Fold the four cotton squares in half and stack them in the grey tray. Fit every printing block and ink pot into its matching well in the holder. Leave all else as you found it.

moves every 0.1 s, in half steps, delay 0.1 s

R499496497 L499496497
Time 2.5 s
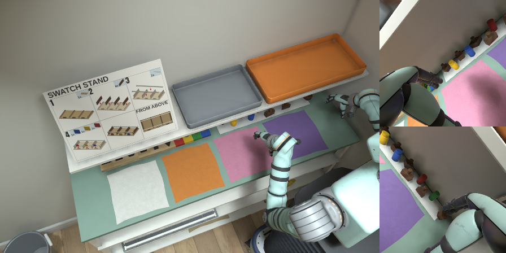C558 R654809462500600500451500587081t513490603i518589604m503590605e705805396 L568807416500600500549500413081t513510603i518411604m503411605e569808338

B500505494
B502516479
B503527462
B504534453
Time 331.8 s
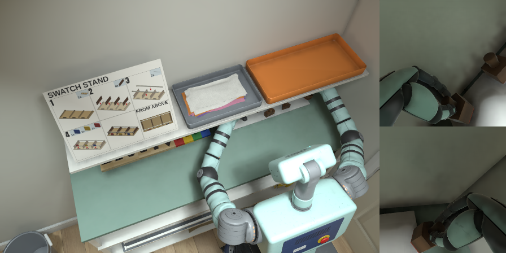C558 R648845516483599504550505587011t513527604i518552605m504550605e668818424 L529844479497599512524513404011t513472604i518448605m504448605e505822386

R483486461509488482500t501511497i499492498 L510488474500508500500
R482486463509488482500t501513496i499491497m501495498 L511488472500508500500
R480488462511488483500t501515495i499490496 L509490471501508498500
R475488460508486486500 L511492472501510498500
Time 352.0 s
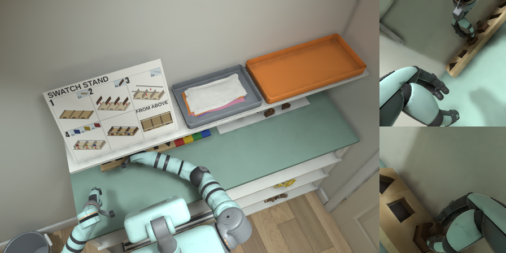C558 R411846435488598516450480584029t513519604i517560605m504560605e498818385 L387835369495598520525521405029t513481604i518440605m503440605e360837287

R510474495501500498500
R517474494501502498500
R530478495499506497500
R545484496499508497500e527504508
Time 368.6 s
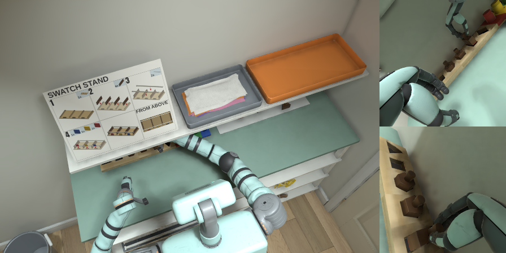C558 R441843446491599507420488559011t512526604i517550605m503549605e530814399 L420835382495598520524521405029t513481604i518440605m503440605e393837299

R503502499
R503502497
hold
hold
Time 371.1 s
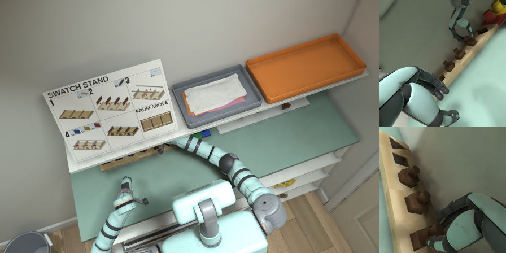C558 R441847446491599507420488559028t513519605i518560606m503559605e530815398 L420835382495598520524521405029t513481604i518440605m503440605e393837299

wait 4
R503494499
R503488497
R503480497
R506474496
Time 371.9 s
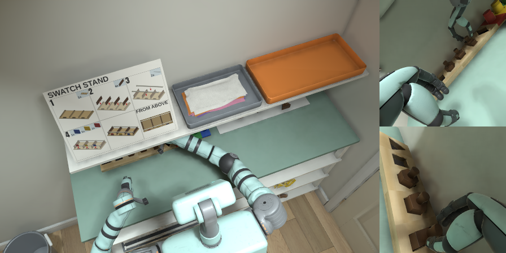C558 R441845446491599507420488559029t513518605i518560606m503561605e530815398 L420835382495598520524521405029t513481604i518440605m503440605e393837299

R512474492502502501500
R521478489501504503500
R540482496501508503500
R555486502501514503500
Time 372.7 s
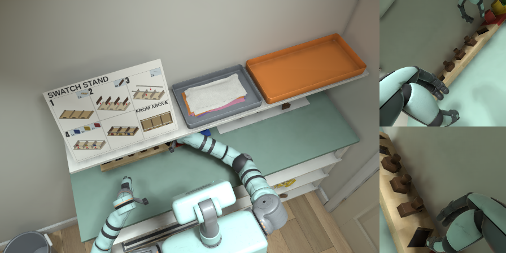C558 R460839447490599511432485572029t513518605i518560606m503561605e545821400 L420835382495598520524521405029t513481604i518440605m503440605e393837298

R589496520500528500500e557512503
R589496520500528500500
R588496521500528500500
R588494521501526498500
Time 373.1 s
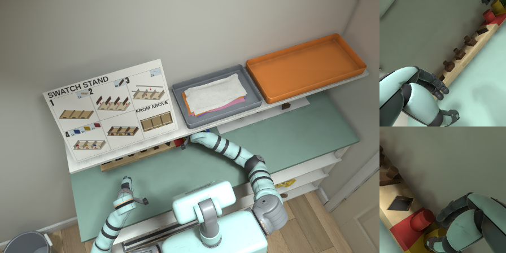C558 R479839452492599513449484585029t513518605i518560606m503561605e559825400 L420835382495598520524521405029t513481604i518440605m503440605e393837299

R587496519501526498500
R587496519500528500500
R588496521500528500500
R588496521500528500500
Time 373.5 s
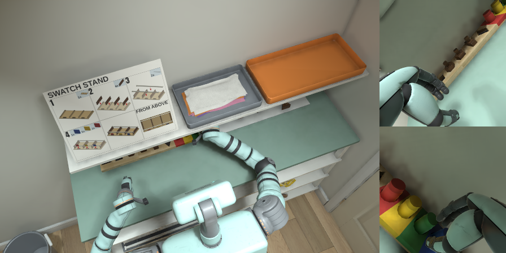C558 R499838457494599515467484593029t513518605i518560606m503561605e570827398 L420835382495598520524521405029t513481604i518440605m503440605e393837299

R585498524498526499500
R583498530499526497500
R581498536501526498500e533488498
R579498539500524500500
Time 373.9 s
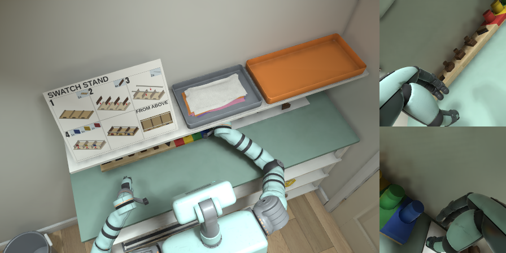C558 R518839463498599515487485598029t513518605i518560606m503561605e579827396 L420835382495598520524521405029t513481604i518440605m503440605e393837299

R579498539500524500500
R579496539500524500500
R579498539500524500500
R579498539501524498500
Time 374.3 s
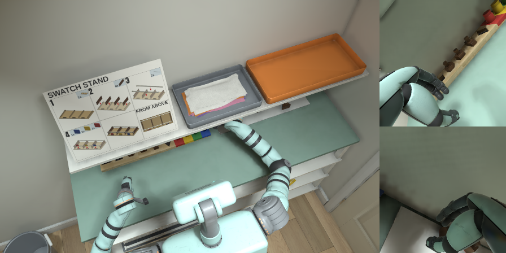C558 R535839473500599515505485599029t513518605i518560606m503561605e586824395 L420835382495598520524521405029t513481604i518440605m503440605e393837299

R579498539501524498500
R579498539500526500500
R578498537500526500500
R578498537500524500500
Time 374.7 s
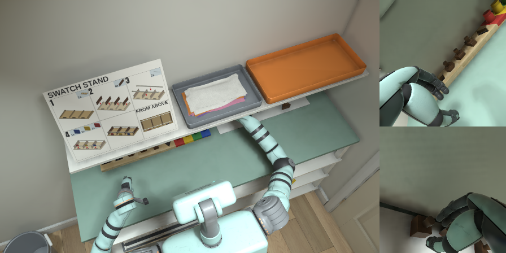C558 R553839482503599514524486596029t513518605i518560606m503561605e589821396 L420835382495598520524521405029t513481604i518440605m503440605e393837299

R575496538501524498500e502474511
R569496538501522498500
R552500533500516500500
R534504528501508498500
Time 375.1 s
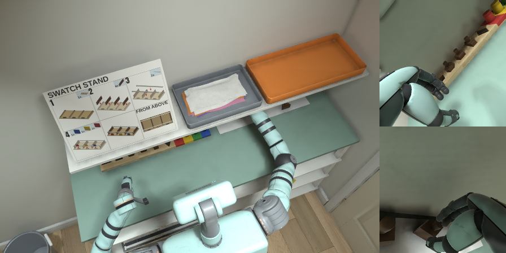C558 R569839491505599512540487591029t513518605i518560606m503561605e590816398 L420835382495598520524521405029t513481604i518440605m503440605e393837299

R522506526503504499500
R517504522503504499500
R513502516
R507500509500502500500
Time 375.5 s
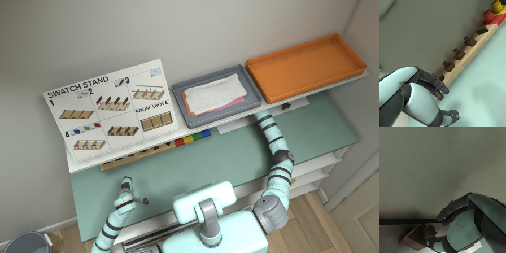C558 R575841497506599512543486589029t513518605i518560606m503561605e587813400 L420835382495598520524521405029t513481604i518440605m503440605e393837299

hold
hold
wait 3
R499498497
hold
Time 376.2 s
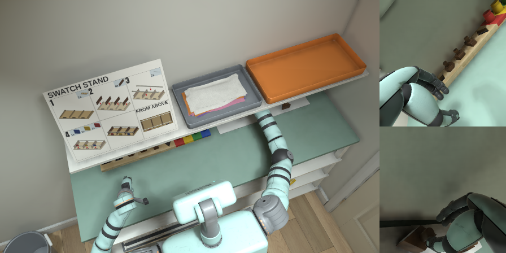C558 R575842498506599512544486589029t513518605i518560606m503561605e586812401 L420835382495598520524521405029t513481604i518440605m503440605e393837299

hold
hold
R500498496
R499500497
R499504497
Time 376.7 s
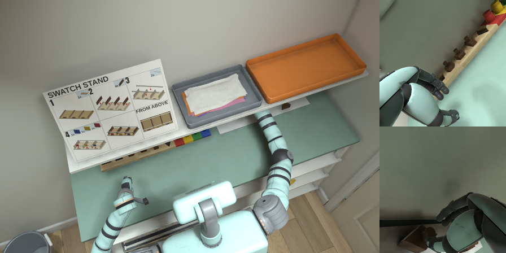C558 R575842498506599512544486589029t513518605i518560606m503561605e586813401 L420835382495598520524521405029t513481604i518440605m503440605e393837299

R499508497
R499508497
R499508497
R499508497
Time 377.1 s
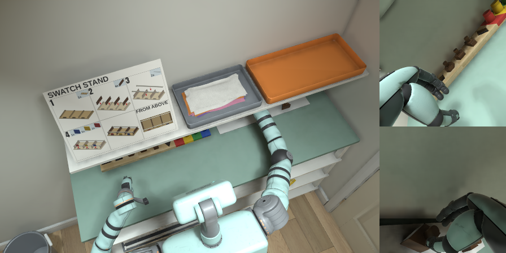C558 R575845498506599512544486589029t513518605i518560606m503561605e586813401 L420835382495598520524521405029t513481604i518440605m503440605e393837299

R501508498
R501506496
hold
R499498497
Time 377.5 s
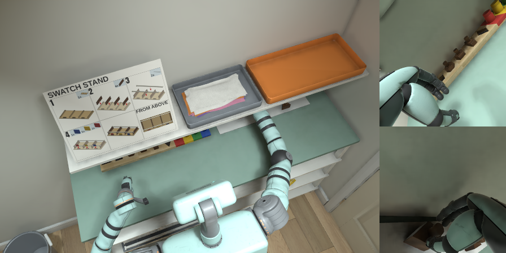C558 R575847498506599512544486589029t513518605i518560606m503561605e586814400 L420835382495598520524521405029t513481604i518440605m503440605e393837299

hold
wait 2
Rt500506500i500493500m500494500
hold
Rt500506500i500493500
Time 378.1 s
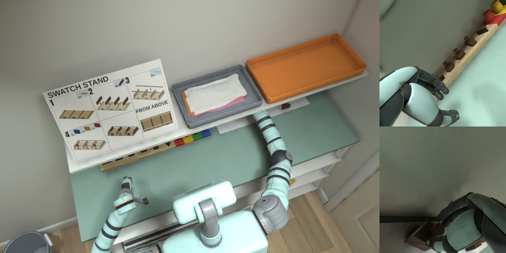C558 R575847498506599512544486589024t513520605i518557606m503558606e585814400 L420835382495598520524521405029t513481604i518440605m503440605e393837299

Rt500505500i500492500m500494500
Rt500504500i500493500m500494500
Rt500505500i500495499m500494500
Rt500500499i500498499
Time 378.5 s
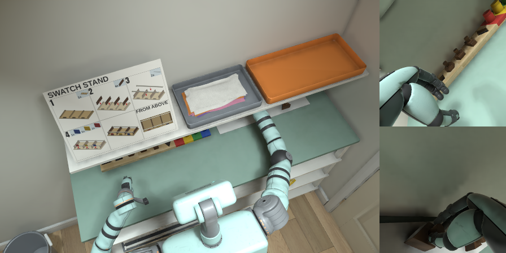C558 R575847498506599512544486589013t513525605i518550607m503552606e585814400 L420835382495598520524521405029t513481604i518440605m503440605e393837299

Rt500508498i499493498m501498499
Rt501514495i499489496m501497497
Rm501497498
hold
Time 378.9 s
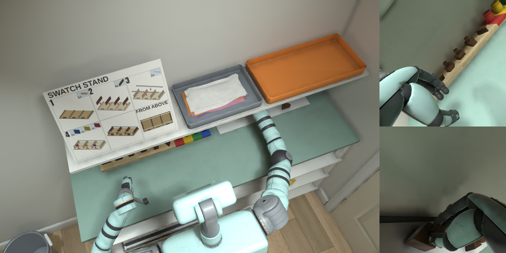C558 R575847498506599512544486589011t513525604i518548606m503551605e585814400 L420835382495598520524521405029t513481604i518440605m503440605e393837299

hold
R501492496m500496498
R502488494t502513496m500495498
R502482488t502514496
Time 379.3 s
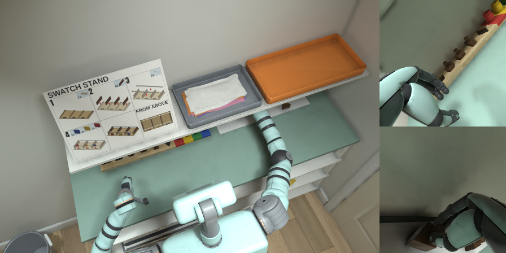C558 R575847498506599512544486589011t512526604i518548606m504551605e586814400 L420835382495598520524521405029t513481604i518440605m503440605e393837299

R502476479500498500500
R502478467500496500500i499490496
R501482453500494500500t503516495i499489496
R502486445500492500500t503517495i499488496m500495498
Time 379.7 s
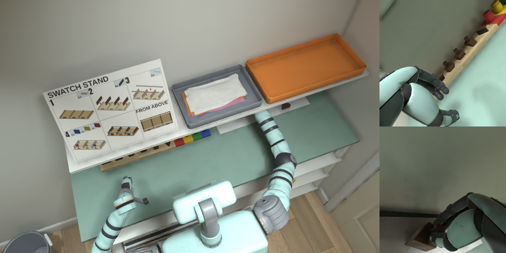C558 R575843492506599513542486590011t512526604i518548606m503551605e590816398 L420835382495598520524521405029t513481604i518440605m503440605e393837299

R501488442500492500500e544512470
R494488444498490499500t503517494i499488495
R482490448497488501500
R462492455499482502500
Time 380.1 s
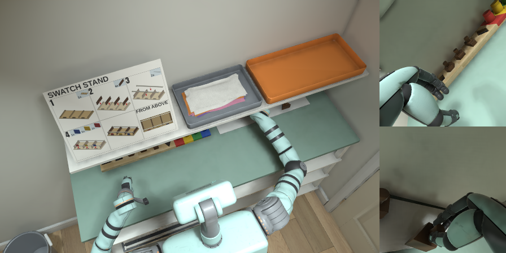C558 R574841480505599513535486592010t513526604i518548606m503551605e600819391 L420835382495598520524521405029t513481604i518440605m503440605e393837299

R444494463500476500500
R436496466498472499500
R432498465497472501500
R432496465499472502500
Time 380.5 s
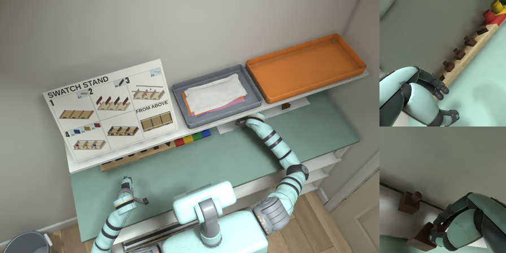C558 R562840472503599514518486597010t513526604i518548606m503551605e602821388 L420835382495598520524521405029t513481604i518440605m503440605e393837299

R432496465500472500500
R432496465500472500500
R431496467499472502500
R431496467497472501500
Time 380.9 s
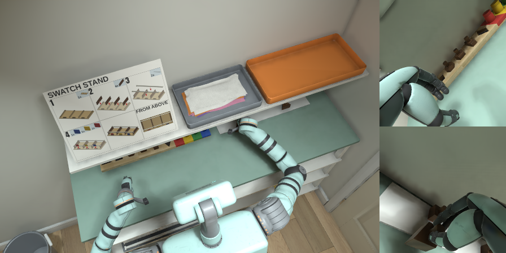C558 R547840465500599514497486599010t513526604i518548606m503551605e600824387 L420835382495598520524521405029t513481604i518440605m503440605e393837299

R434496466500472500500
R434496466500472500500
R431496467499472502500
R431496467499472502500
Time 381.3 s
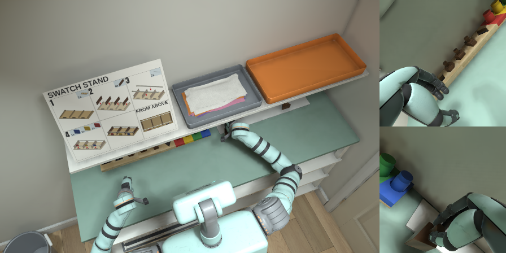C558 R531840458497599514476486596010t513526604i518548606m503551605e596825389 L420835382495598520524521405029t513481604i518440605m503440605e393837299

R429496468500474500500
R426496469500474500500
R424496468499472502500
R424496468499472502500
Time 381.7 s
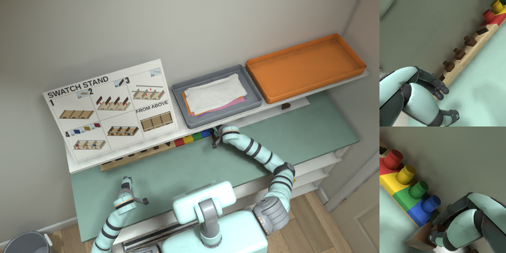C558 R515840451495599513456486589010t513526604i518548606m503551605e590827392 L420835382495598520524521405029t513481604i518440605m503440605e393837299

R424496468500472500500
R424496468500472500500
R424496470499472502500
R425496471499472502500
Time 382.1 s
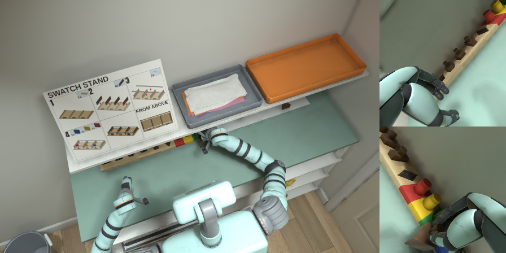C558 R497840444492599511438486577010t513526604i518548606m503551605e580827395 L420835382495598520524521405029t513481604i518440605m503440605e393837299

R426496469499472502500
R427496472500474500500
R427496474500474500500
R432496487499478502500
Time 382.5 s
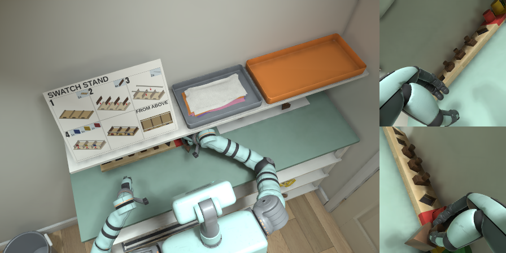C558 R480840438490599509423487563010t513526604i518548606m503551605e569827398 L420835382495598520524521405029t513481604i518440605m503440605e393837299

R438496499501482503500
R441498507501486503500
R446498513499488502500
R454498519500490500500
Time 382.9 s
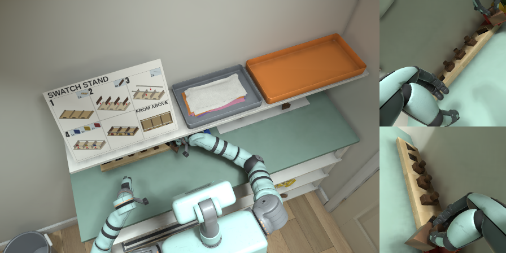C558 R466840439489599507416487552010t513526604i518548606m503551605e558824400 L420835382495598520524521405029t513481604i518440605m503440605e393837299

R465498523502494501500
R478500528
R487500529
R492500531
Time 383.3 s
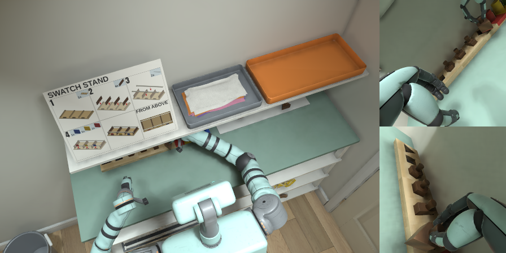C558 R458841444488599507414487548010t513526604i518548606m503551605e549821402 L420835382495598520524521405029t513481604i518440605m503440605e393837299

R493500529
R494500521
R498496512
R500496504m501494497
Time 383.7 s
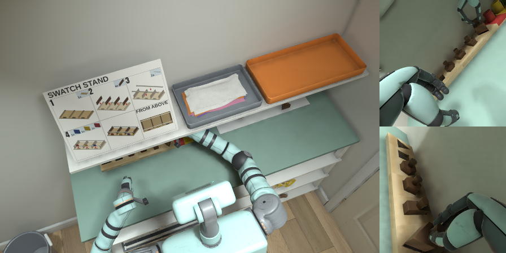C558 R456842450488599507414486549010t513526604i518548606m503551605e545818402 L420835382495598520524521405029t513481604i518440605m503440605e393837299

hold
R503496499500498500500
hold
hold
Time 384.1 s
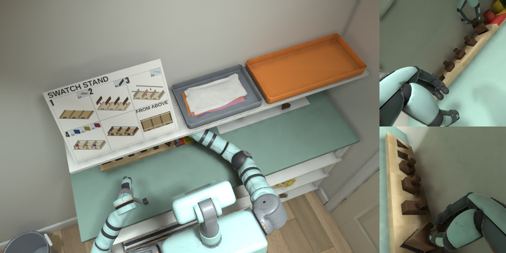C558 R456842451488599507413486548010t513526604i518548606m504550605e544818402 L420835382495598520524521405029t513481604i518440605m503440605e393837299

hold
hold
hold
R505496498
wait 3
R503498499
hold
R500498500498500499500
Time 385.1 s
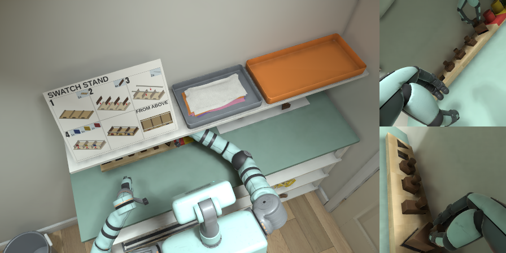C558 R456842451488599507413486548010t513526604i518548606m504550605e544818402 L420835382495598520524521405029t513481604i518440605m503440605e393837299

R500500500
R500500500499500497500
R500500500497500497500
R501500498
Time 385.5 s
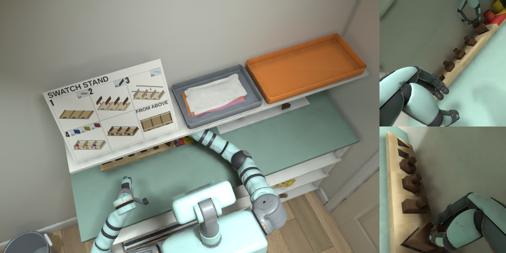C558 R456842451489599505413488548010t513526604i518548606m504550605e543817402 L420835382495598520524521405029t513481604i518440605m503440605e393837299

R501500498498500499500
R501502498
R503502499
R503504499
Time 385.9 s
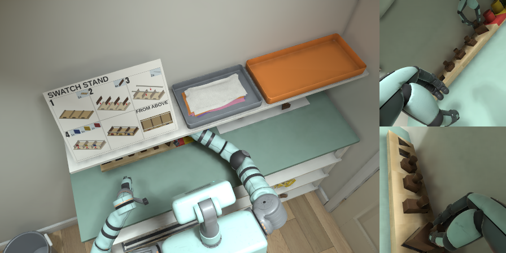C558 R456843451490599504413490548010t513526604i518548606m504550605e542817402 L420835382495598520524521405029t513481604i518440605m503440605e393837299

R503502499
R503500499
hold
R503498497
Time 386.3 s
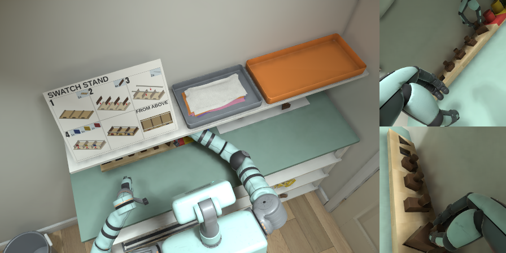C558 R456845451490599504413490548010t513526604i518548606m504550605e542817402 L420835382495598520524521405029t513481604i518440605m503440605e393837299

hold
hold
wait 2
R501498498
R501502498
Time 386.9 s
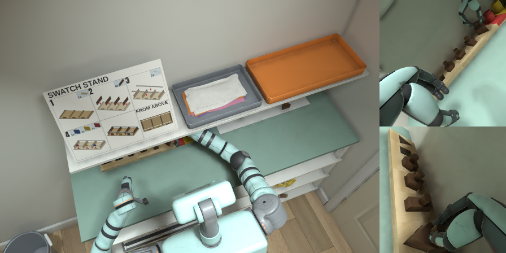C558 R456845451490599504413490548010t513526604i518548606m504550605e542817402 L420835382495598520524521405029t513481604i518440605m503440605e393837299

R503504499
R503504499
R503504499
R503502497
